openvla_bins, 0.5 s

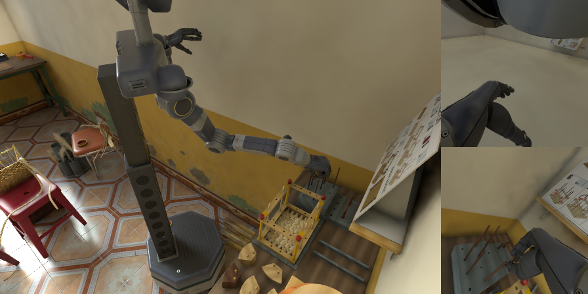R 412 115 1050, 32 71 63, 94 -29 -16, 9, tips 14 30 125, 16 58 125, 4 49 121, -10 40 66, -21 39 59. L -132 -517 1287, 87 16 46, -49 32 81, 96, tips 15 12 123, 21 -106 124, 4 -106 125, -13 -107 122, -28 -104 102. Base. Camera 980, -5 -79 -62

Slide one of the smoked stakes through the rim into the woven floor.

132 139 137 126 129 130 23 128 128 128 128 128 128 128 128 128 128 128 128 128 128 128 128 128 128 128 128 128 255 128 128 128 128 128 128 128 128 128 128 128 128 128 128 128 128 128 128
